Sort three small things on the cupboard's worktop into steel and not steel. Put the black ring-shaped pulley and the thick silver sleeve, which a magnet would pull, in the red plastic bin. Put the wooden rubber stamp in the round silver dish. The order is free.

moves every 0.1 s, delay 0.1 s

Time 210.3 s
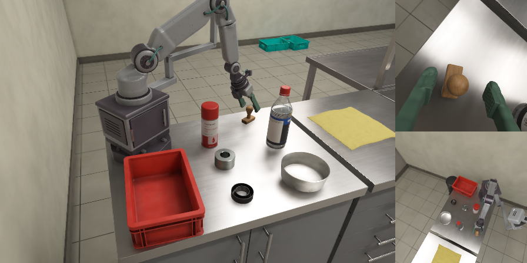C535 R553659516541589521564488424065

R502513502
R501506501
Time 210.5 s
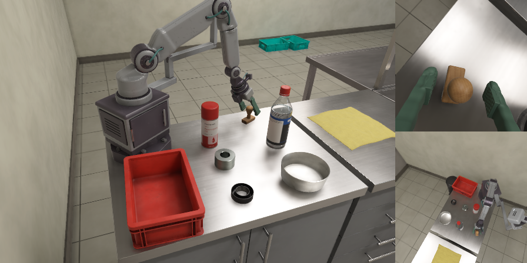C535 R554663516541589521564488424065

hold
R500500500
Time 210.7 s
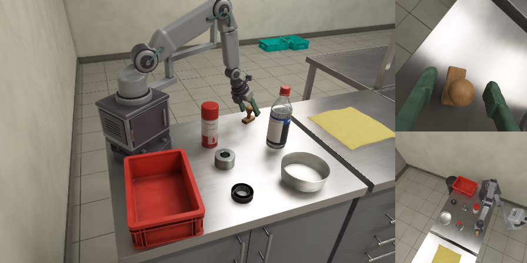C535 R554664517542588521564488424065

R500500500500500500460
R500500500500500500460
R500500500500500500460
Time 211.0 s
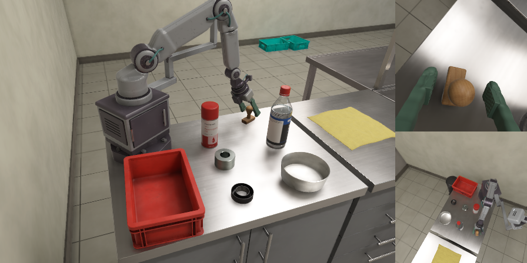C535 R554664517542588521564488424064

R500500500500500500467
hold
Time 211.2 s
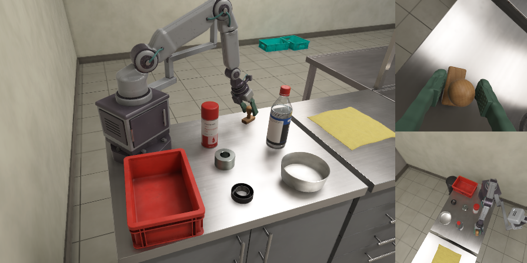C535 R554664517542588521564488424030

hold
R500499500
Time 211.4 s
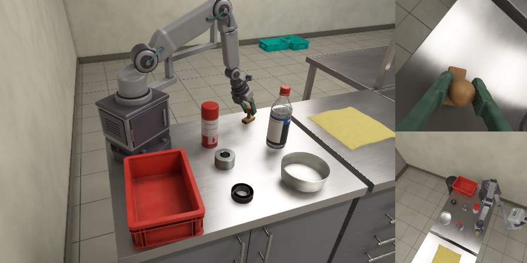C535 R554664517542588521564488424023

R500492500
R500485500500500500490
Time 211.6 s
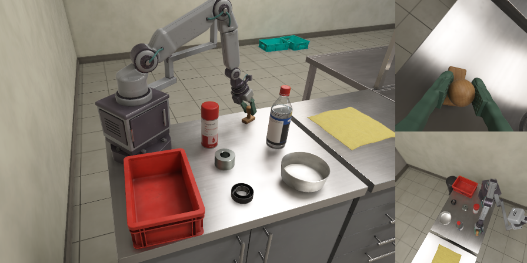C535 R554663517542588521564488424023

R500481500
R500480500
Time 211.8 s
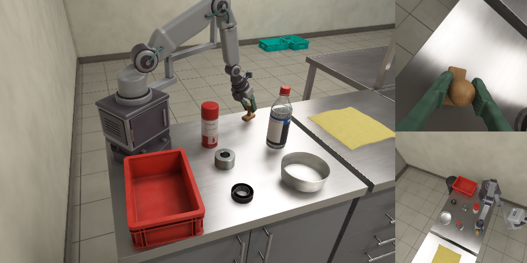C535 R554660517542588521564488424023

R500487500
hold
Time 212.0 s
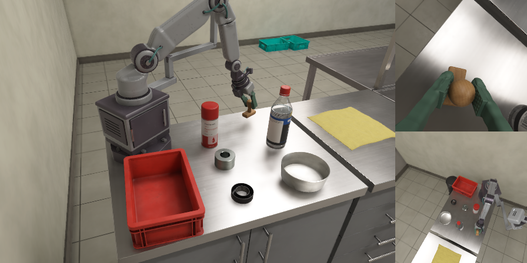C535 R554655517542588521564488424023

hold
R512489494499502499500
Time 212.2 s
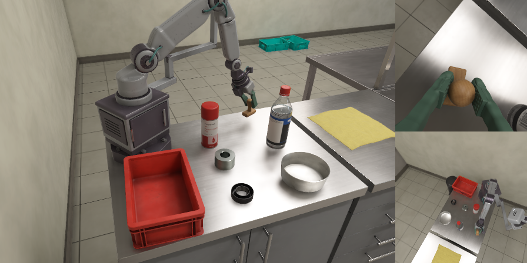C535 R554655517541589521564488424023

R524477488498505498500
R531471485498506498500
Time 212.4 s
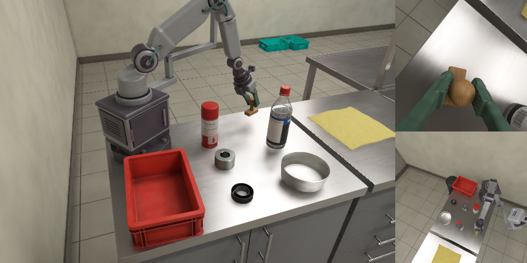C535 R557652515543588519562487423023

R534470483498505498500
R535469482500504499500
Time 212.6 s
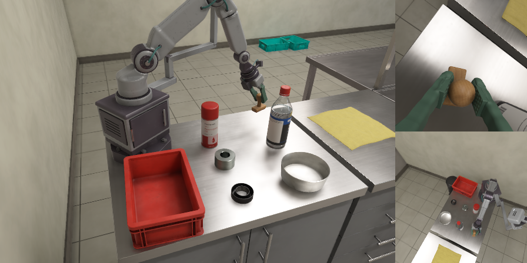C535 R564645512545588516558485420023

R537467480501503499500
R539467477502502500500
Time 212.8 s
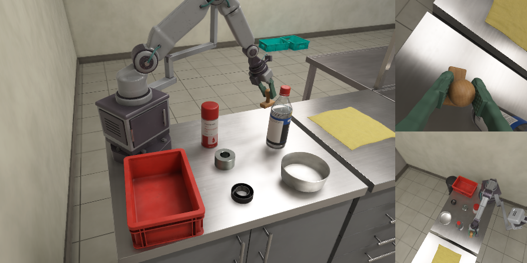C535 R572638508546588515556485419023

R538469476502502501500
R537473473501503500500
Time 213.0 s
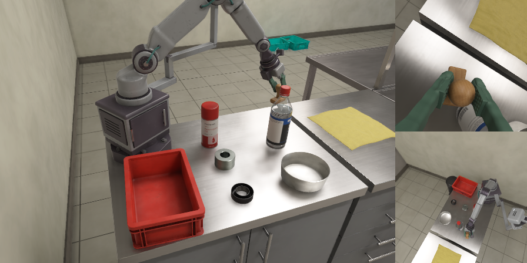C535 R581631503545588516555486418023

R537476469501504500500
R533482463501504500500
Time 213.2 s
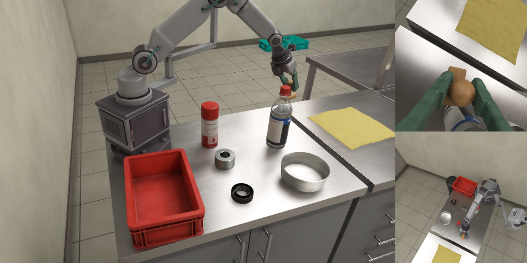C535 R589625496545588515553487416023

R529488456500504499500
R520496452500504499500
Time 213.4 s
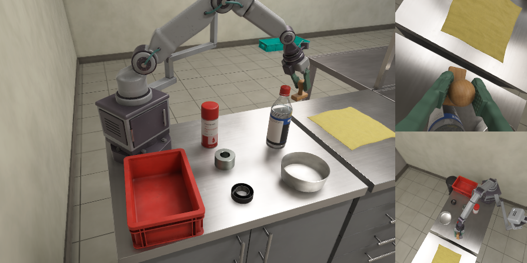C535 R596622488545588515551488415023

R512502449500505500500
R503508448499505500500
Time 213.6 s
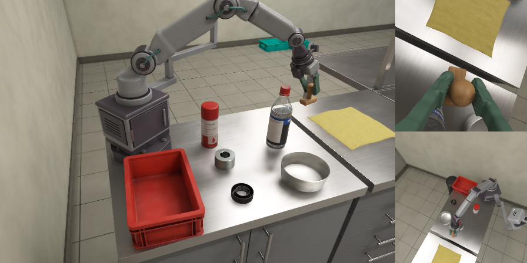C535 R600622477546588513548488413023

R495513448499504500500
R490516450500504500500
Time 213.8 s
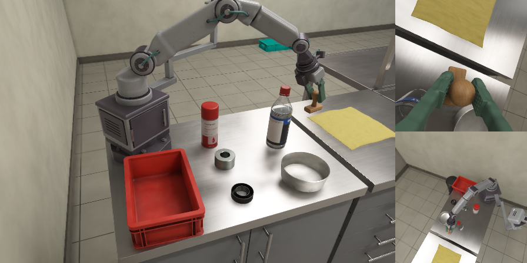C535 R600624465546588511545488411023

R487518450500505501500
R485521452499505501500
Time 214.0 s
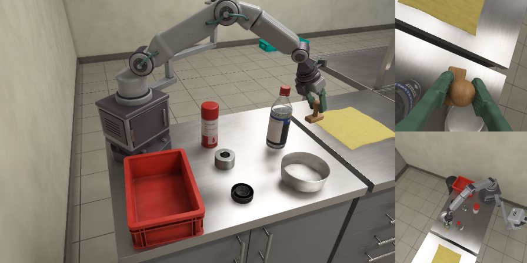C535 R598628454546588510542488410023

R484524454499505500500
R483528457499505500500
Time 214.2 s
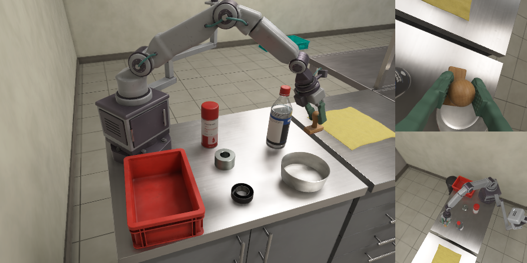C535 R594632443546588508539488409023

R483531459499505500500
R485537466499505500500
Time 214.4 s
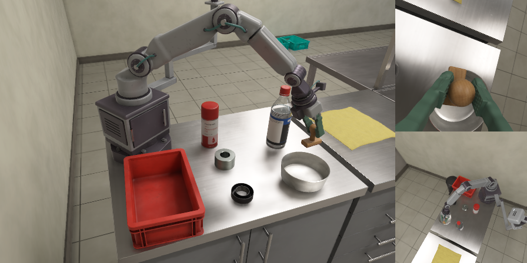C535 R591639434547588506535488407023

R487543473500505500500
R491539483500504500500
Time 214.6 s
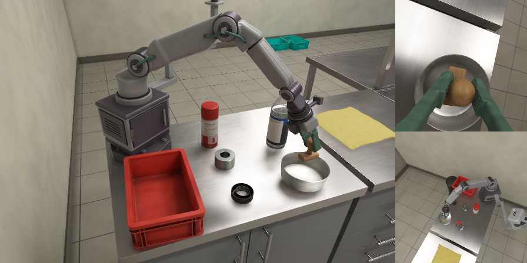C535 R587648427547588504532488406023

R495533491500503500500
R498525497500502500500
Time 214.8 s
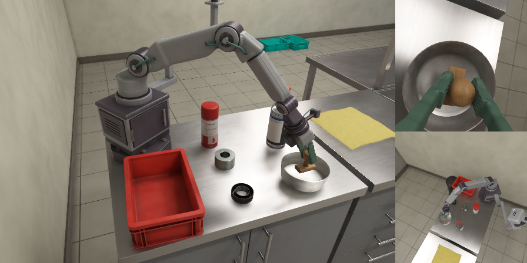C535 R586656424547588503529488405023

R499516499500502500500
R500510500
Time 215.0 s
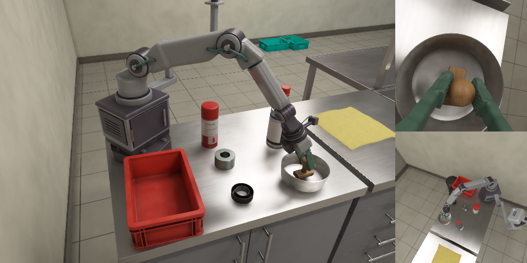C535 R585661423547588502528488405023

R501506501500500500534
hold
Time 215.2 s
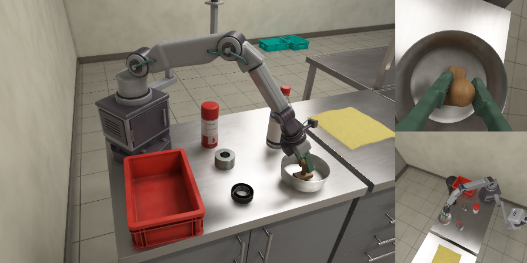C535 R585663423547588502527488404023

hold
hold
hold
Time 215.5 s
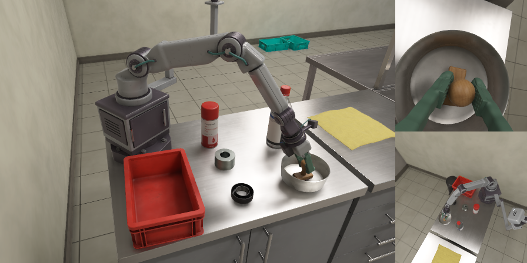C535 R585663423547588502527488405023

hold
hold
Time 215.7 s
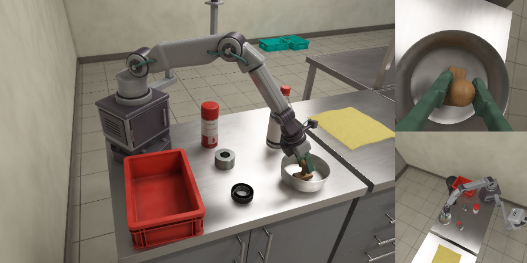C535 R585663423547588502527488405030

hold
hold
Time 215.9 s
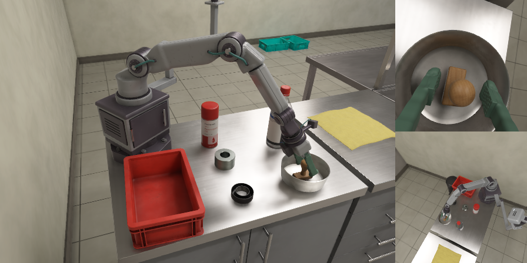C535 R585663424547588502527488405057

hold
R498486500500501499500
R494473499501502499500
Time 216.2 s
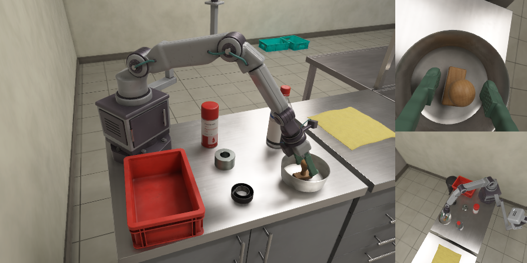C535 R585663424547588502527488405057

R481474495502504500500
R468482491504506501500
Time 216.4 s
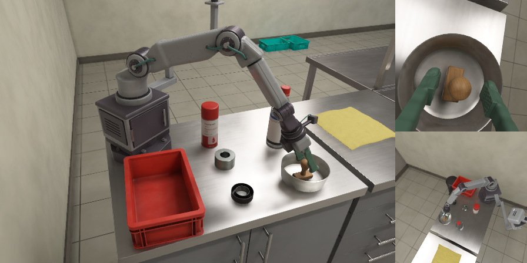C535 R584657423548588502526488404057

R459492486504508502500
R454500484504509502540
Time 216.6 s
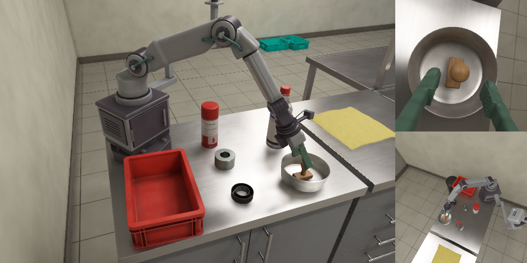C535 R578653421547588502521491403057

R453506483503510503540
R454509483503510503540
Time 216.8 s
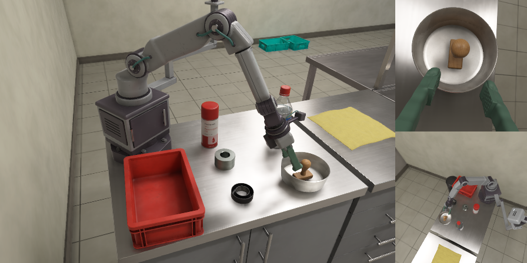C535 R568653418546589501514494401059

R454511484503509503526
R453513483502509503500
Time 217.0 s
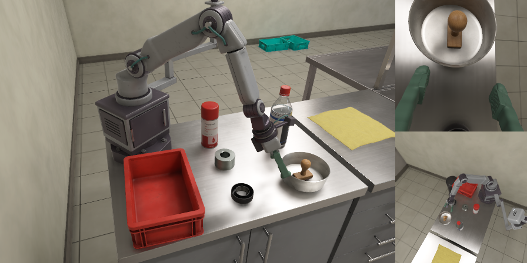C535 R558654414545590500507497400094

R453515483502509502500
R455516483501508502500
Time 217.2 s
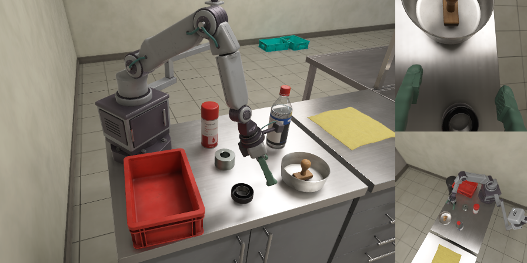C535 R547657410543590499500499400100

R465514486500506502500
R475511491
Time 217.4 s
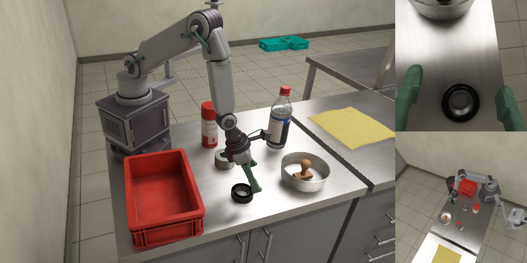C535 R537660407542591497494500400100

R487506496500501501500
R496501498
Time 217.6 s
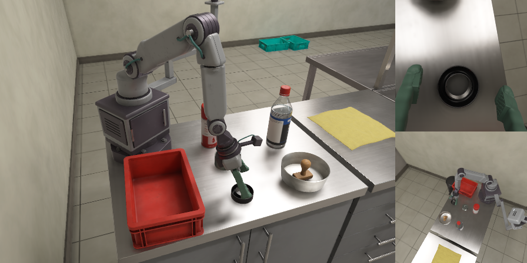C535 R532663405541591496491500400100

hold
hold
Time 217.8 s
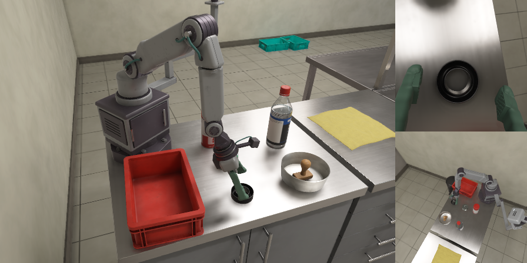C535 R530663404540591496491500400100

R503513501
R505525502
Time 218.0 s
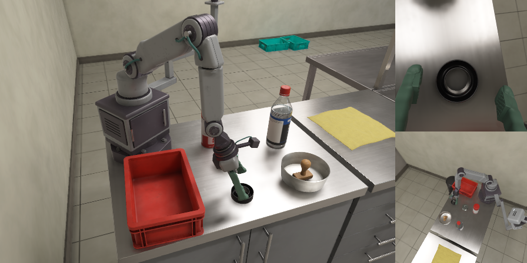C535 R530663404540591496491500400100

R505524501501500500500
R504516500
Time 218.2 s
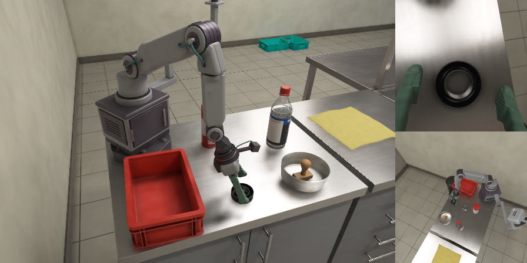C535 R531669405540592496491500400100

R502509500
hold
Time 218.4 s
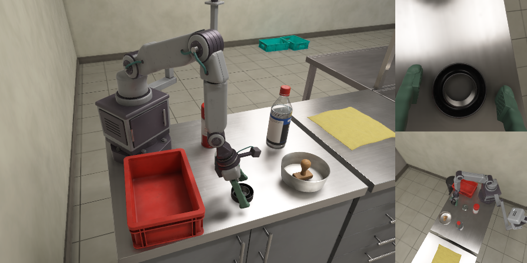C535 R532672405540592497491501400100

hold
R499499500500500500467
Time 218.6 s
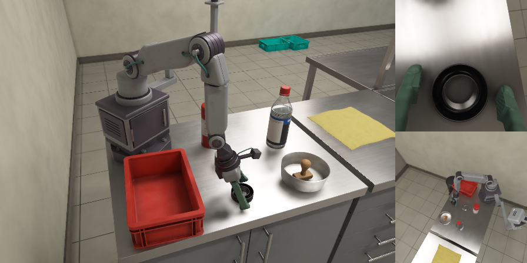C535 R533673405540591497491501400100

hold
R500500500
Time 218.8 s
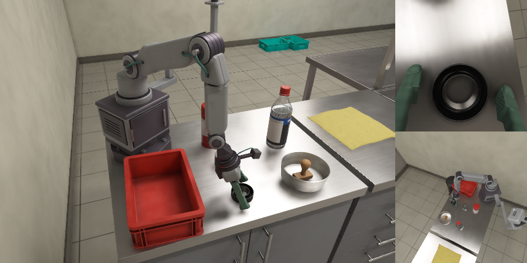C535 R532673405540591497491501400098

hold
R500500500500500500495
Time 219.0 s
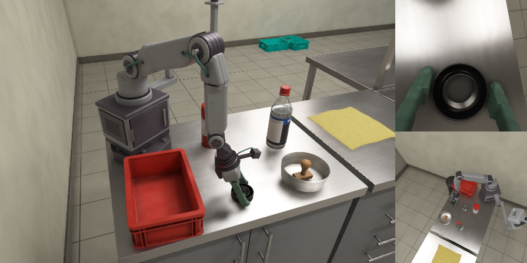C535 R532673405540591497491501400069

hold
R500499500
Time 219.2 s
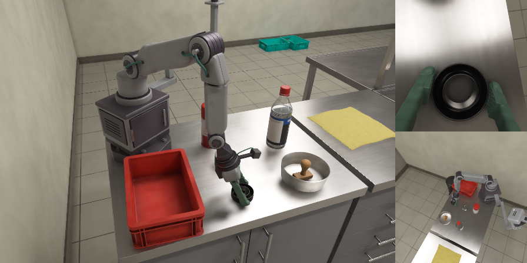C535 R532673405540591497491501400069

R500493500
R500485500
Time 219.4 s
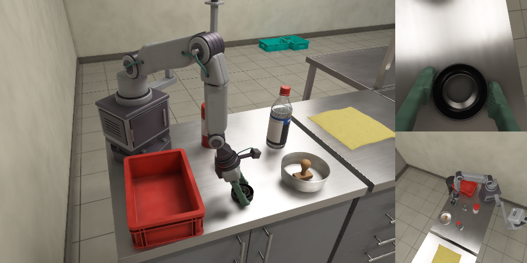C535 R532673405540591497491501400069

R500480500
R500480500
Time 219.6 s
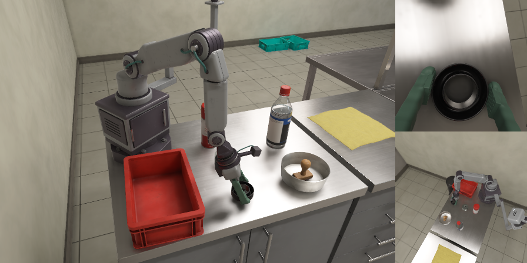C535 R532670405540591497491501400069

R500487500
hold
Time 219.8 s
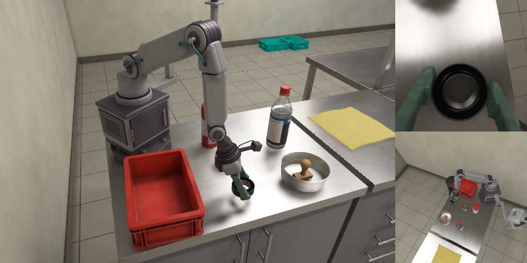C535 R532665405540591497491501400069

hold
hold
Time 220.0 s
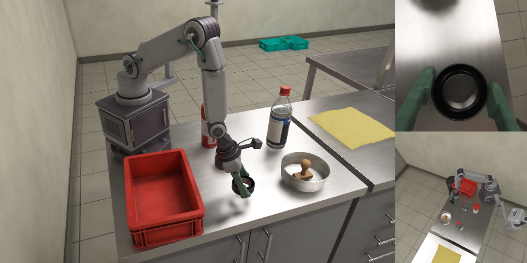C535 R532664405540592497491501400069

R488488498
R475475496500501500500
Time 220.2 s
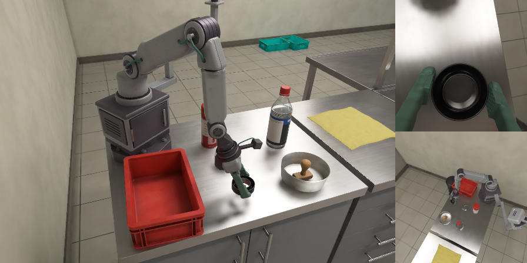C535 R532664405540591497491501400069

R465468496
R460466496500501501500
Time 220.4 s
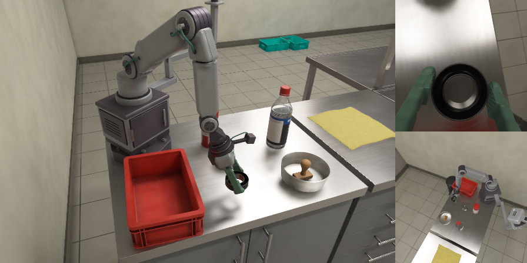C535 R525657403541591496490501401069

R456468495500502500500
R453471494499502500500
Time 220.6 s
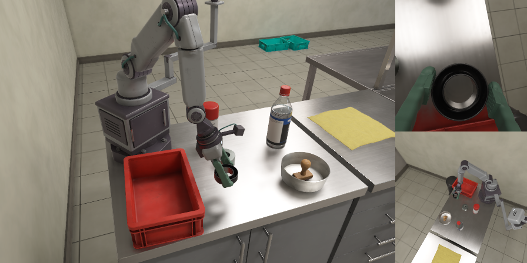C535 R516650402540591496489500401069

R450479494
R447487493500501501500
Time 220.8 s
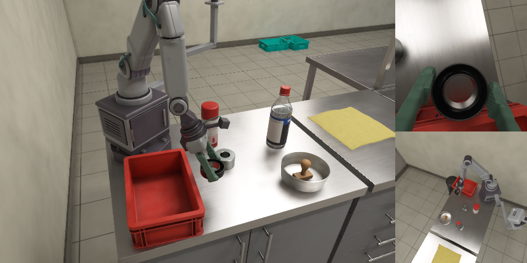C535 R506644401541591494488500401069

R446496492500502501500
R447506493
